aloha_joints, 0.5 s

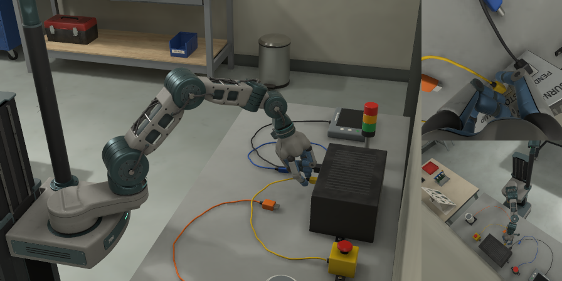R joints -33 -5 38 79 21 43 25, 681 343 903, 40 -2 -92, 92 -7 40, 0, tips 0 22 128, 24 0 159, 0 -18 95, -23 0 158. Torso joints 546. Base. Camera 822 -1149 1902, -25 83 -50, 96 26 -4
[-0.569, -0.092, 0.670, 1.381, 0.363, 0.742, 0.443, 0.00, 0.000, 0.022, 0.128, 0.024, 0.000, 0.159, 0.000, -0.018, 0.095, -0.023, 0.000, 0.158, 0.546, 0.000, 0.000, 0.000]

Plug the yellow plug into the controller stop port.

[-0.577, -0.094, 0.643, 1.356, 0.375, 0.812, 0.429, 0.00, 0.000, 0.028, 0.120, 0.024, 0.000, 0.158, 0.000, -0.023, 0.095, -0.024, 0.000, 0.157, 0.546, 0.000, 0.000, -0.001]
